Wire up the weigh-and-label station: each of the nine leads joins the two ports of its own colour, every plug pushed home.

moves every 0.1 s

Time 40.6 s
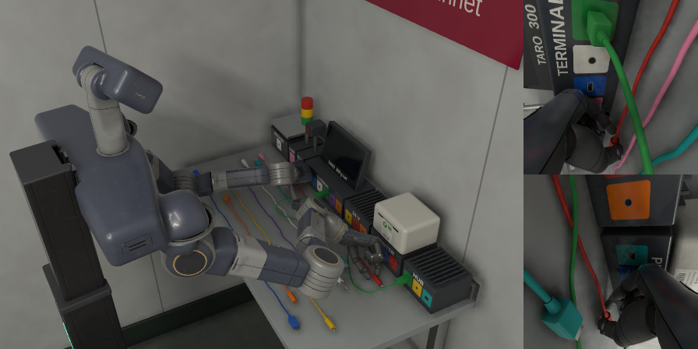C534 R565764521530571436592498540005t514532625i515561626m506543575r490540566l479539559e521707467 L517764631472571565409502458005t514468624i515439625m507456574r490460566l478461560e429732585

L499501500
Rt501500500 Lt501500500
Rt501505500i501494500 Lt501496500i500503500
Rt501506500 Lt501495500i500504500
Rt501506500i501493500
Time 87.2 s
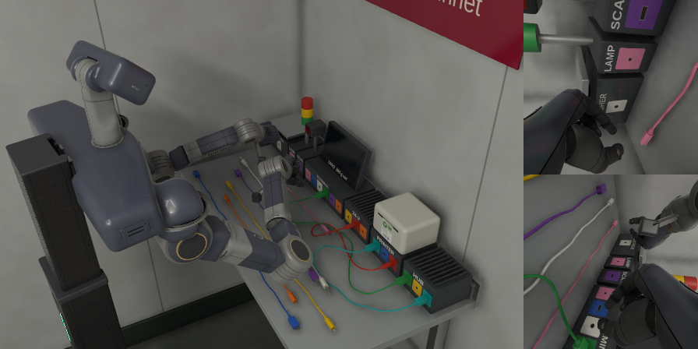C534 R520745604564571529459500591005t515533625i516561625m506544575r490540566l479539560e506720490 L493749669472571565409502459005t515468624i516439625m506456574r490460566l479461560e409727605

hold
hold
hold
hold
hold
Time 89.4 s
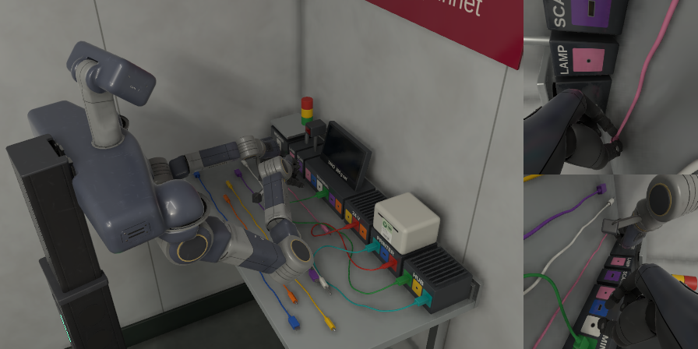C534 R519745604564571529459500591005t515533625i516561625m506544575r490540566l479539560e506720491 L492764670473571565408502460000t515463624i516443626m506456574r490460566l479461560e408731601

Lt501499500i501504499
Lt501497499i501506498m500500498r500499498l500500498
Lm500500497r500500497
Lt501494498i501507498l500500497
Lm500500497r500500497
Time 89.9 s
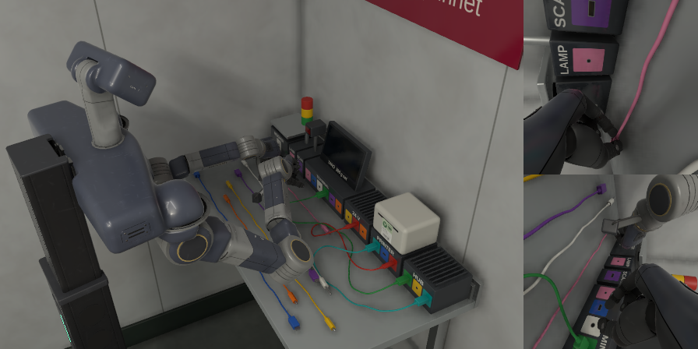C534 R519745604564571529459500591005t515533625i516561625m506544575r490540566l479539560e506720491 L492764670473571565408502460000t515463624i516444626m506456572r490460563l479461558e408731601

Lm500500497l500500498
hold
L499499499
L500491496500502501500
L501480493501505501500
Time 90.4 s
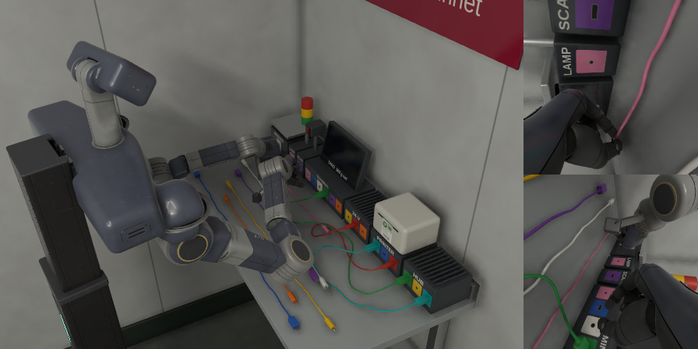C534 R519745605564571529458500591005t515533625i516561625m506544575r490540566l479539560e506720491 L493762669474571566408502462000t515462624i516445626m507456569r490460561l479461556e408731601

L502469489501511501500t500495499r499499499l500499499
L502465486501518502500e485495509
L501474485501523503500e480495509
L500487485501525503500e478496507
L499494486501525503500
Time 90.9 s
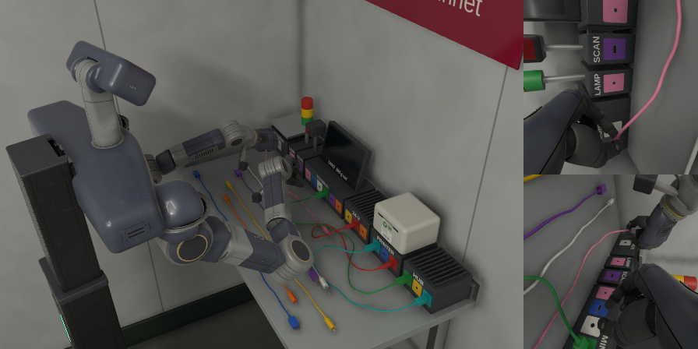C534 R519745604564571529458500591005t515533625i516561625m506544575r490540566l479539560e506720491 L494750662498568573400498499000t515463625i516445626m507456569r490459560l478460555e399730604

L498496487501525503500
L498497487501526503500
L498497487502526503500
L498497487501525504500
L498497488501526504500
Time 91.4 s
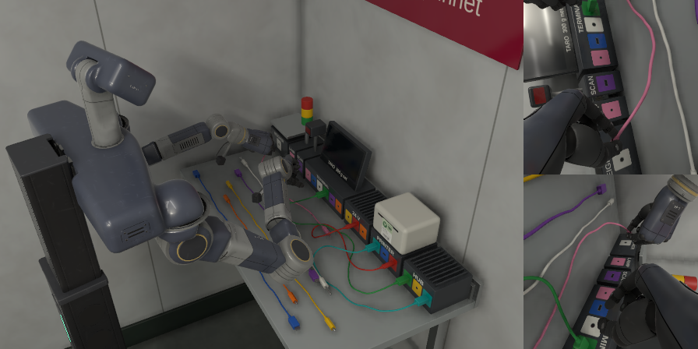C534 R519745604564571529458500591005t515533625i516561625m506544575r490540566l479539560e506720491 L495748655528567569411491545000t515463625i516445626m507456569r490459560l478460555e387724609

L498498488501526504500
L498498489501525503500
L499497488501526503500
L501499489501526503500
L508507495501523503500
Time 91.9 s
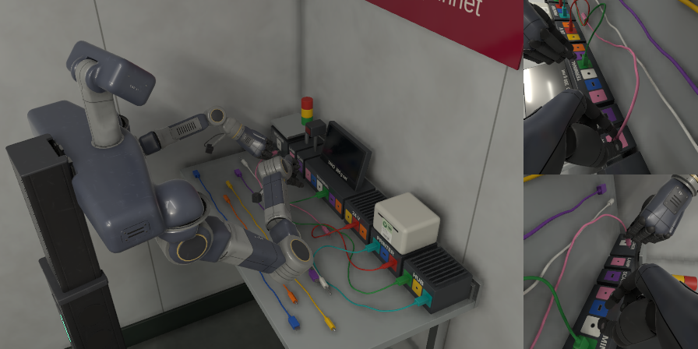C534 R519745604564571529459500591005t515533625i516561625m506544575r490540566l479539560e506720491 L495748650553568550443485581000t515463625i516445626m507456569r490459560l478460555e386718614

L514516501501519503500
L515519504501514502500
L512516504500509501500
L506508502
hold
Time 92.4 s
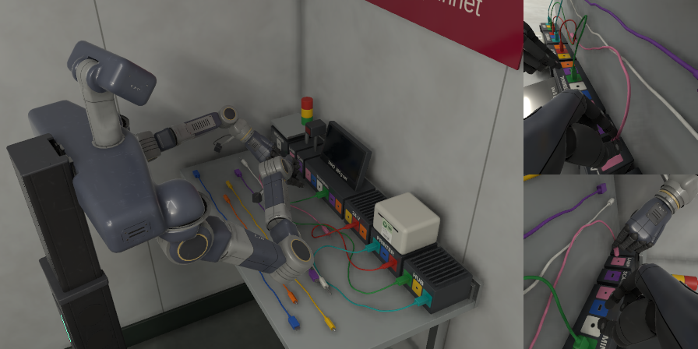C534 R519745605564571529459500591005t515533625i516561625m506544575r490540566l479539560e506720491 L502756651559570540459483590000t515463625i516445626m507456569r490459560l478460555e398715616

hold
hold
L500500499501500500500
hold
L501499498501500499500
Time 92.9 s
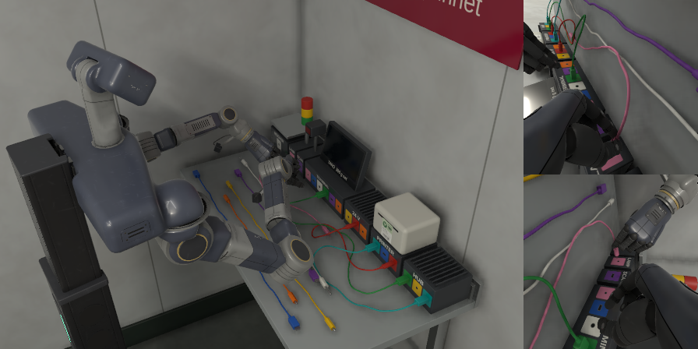C534 R519745604564571529459500591005t515533625i516561625m506544575r490540566l479539560e506720490 L502756651559569541459483590000t515463625i516445626m507456569r490459560l478460555e398715616

L502499499501500498500e500499501
L505499501501500498500
L510499503
L513498504500500499500
L513498504
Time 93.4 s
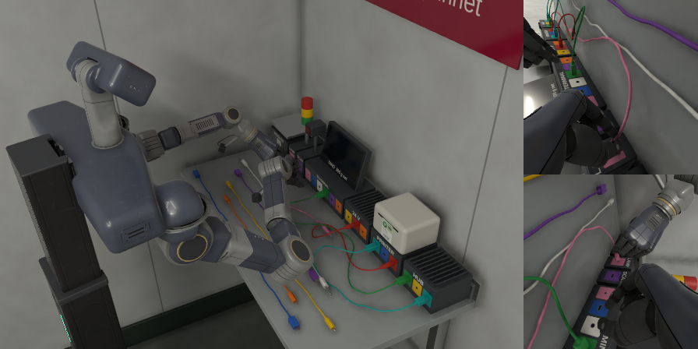C534 R519745604564571529458500591005t515533625i516561625m506544575r490540566l479539560e506720491 L506756653561568541459483590000t516463625i516445626m507456569r490459560l478460555e401714617

L514497505
L516497505
L517498506
hold
L507500504
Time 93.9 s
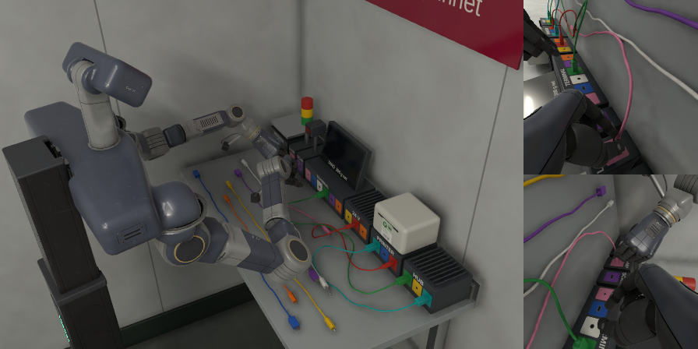C534 R518745604564571529458500591005t515533625i516561625m506544575r490540566l479539560e506720491 L508756654561568540459483590000t518464625i517446625m507456569r490459560l478460555e406712617

L500501501
L497501499
L498501499
hold
hold
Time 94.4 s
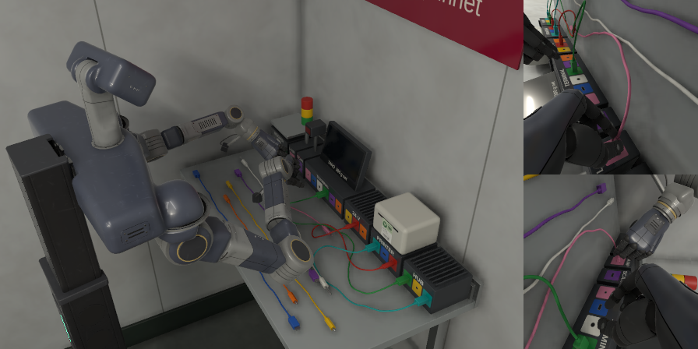C534 R519745604564571529459500591005t515533625i516561625m506544575r490540566l479539560e506720491 L508756654561567541459483589000t516463625i516445626m507456569r490459560l478460555e404714617

hold
L498500499500500502500t500495499i501504499r500500501
L495500498499500503500t499499499i500500499m500500502r500500502l501500501
L495503498t500503499i500496499m500500505r500499503l501502503
L497505499t500505500i499494500m500500505r500499504l500501504
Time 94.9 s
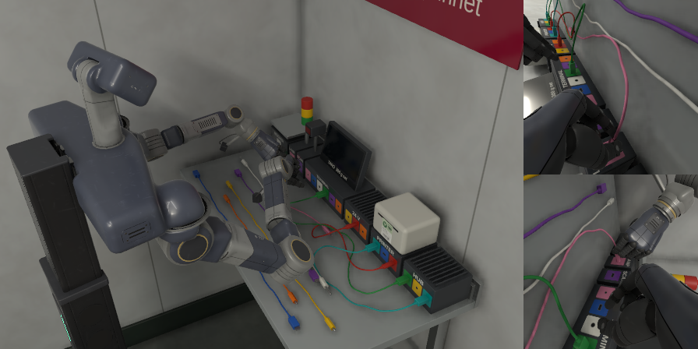C534 R519745604564571529459500591005t515533625i516561625m506544575r490540566l479539560e506720491 L506757654559570540459483590000t515464624i516443625m507456572r490459563l479461557e403713617

L498506500t500505500i499494500m500501503r500500502l500501503
L499504499t500503500m500500501r500500502
L500502499t500501500i500499500r500501501
L500500499
Lr500501501
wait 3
